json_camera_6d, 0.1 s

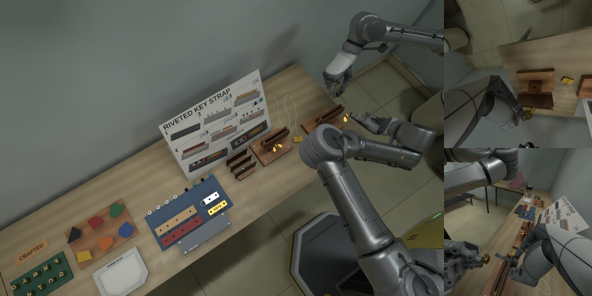R 423 -203 1038, 25 61 75, -85 51 -12, 13, tips 15 28 134, 17 66 135, 7 49 67, -11 47 60. L 491 -120 1059, -75 -53 39, -43 -7 -90, 0, tips 17 -41 134, 18 -55 135, 7 -48 68, -11 -47 60. Base. Camera 1135, 0 -36 -93
{"right": {"position": [0.423, -0.203, 1.038], "rotation": [0.456, 0.608, -0.650, -0.853, 0.507, -0.123], "gripper": 0.013, "thumb": [0.015, 0.028, 0.134], "index": [0.017, 0.066, 0.135], "middle": [0.007, 0.049, 0.067], "ring": [-0.011, 0.047, 0.060]}, "left": {"position": [0.491, -0.120, 1.059], "rotation": [-0.502, 0.846, 0.177, -0.427, -0.065, -0.902], "gripper": 0.000, "thumb": [0.017, -0.041, 0.134], "index": [0.018, -0.055, 0.135], "middle": [0.007, -0.048, 0.068], "ring": [-0.011, -0.047, 0.060]}, "base": [0.000, 0.000, 0.000]}

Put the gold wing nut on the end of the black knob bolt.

{"right": {"position": [0.417, -0.202, 1.053], "rotation": [0.455, 0.608, -0.650, -0.853, 0.508, -0.122], "gripper": 0.000, "thumb": [0.014, 0.045, 0.129], "index": [0.020, 0.050, 0.130], "middle": [0.007, 0.048, 0.068], "ring": [-0.011, 0.046, 0.060]}, "left": {"position": [0.488, -0.114, 1.075], "rotation": [-0.499, 0.848, 0.175, -0.425, -0.064, -0.903], "gripper": 0.000, "thumb": [0.017, -0.066, 0.123], "index": [0.023, -0.030, 0.123], "middle": [0.007, -0.048, 0.068], "ring": [-0.011, -0.046, 0.060]}, "base": [0.000, 0.000, 0.000]}
